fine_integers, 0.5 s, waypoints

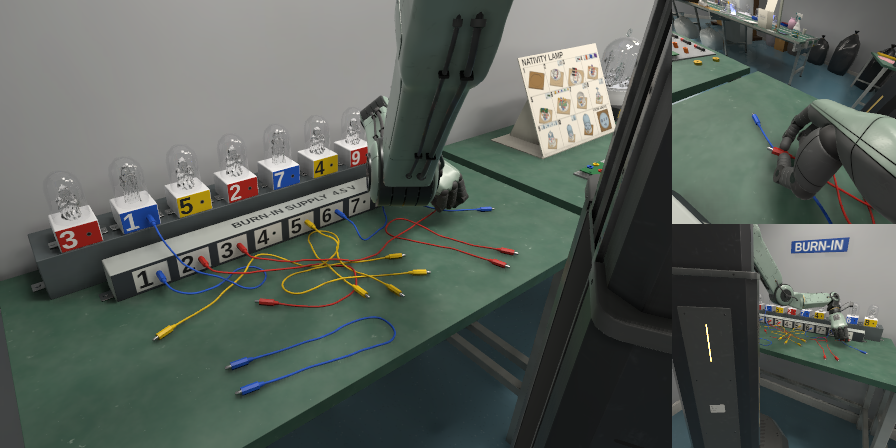R 161 -575 25, -12 -34 -93, -94 35 0, 0, tips 21 42 129, 27 65 132, 8 54 75, -14 52 67. Base. Camera 9 427 554, 34 -79 -51, -92 -39 0
16063,-57527,2525,16122,-23212,3000,0,2117,4194,12892,2654,6506,13193,829,5421,7520,-1354,5189,6713,0,0,0

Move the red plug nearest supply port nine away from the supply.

13970,-55762,2000,16163,-23170,3009,0,2375,5341,12308,2684,5435,12556,832,5339,7591,-1351,5115,6753,19,0,0
